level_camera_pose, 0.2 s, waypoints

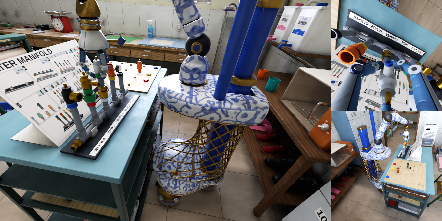R -232 230 538, -1 100 -1, -25 -1 -97, 20, tips 0 -17 146, 15 11 146, -18 8 146. Base. Camera 1235, 3 58 82, 100 -6 0
R442558384499600499475499403020t500500500i500500500m500500500 B500500500

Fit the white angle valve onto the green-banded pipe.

R442558384499600499481499402005t500519490i475481482m529492483
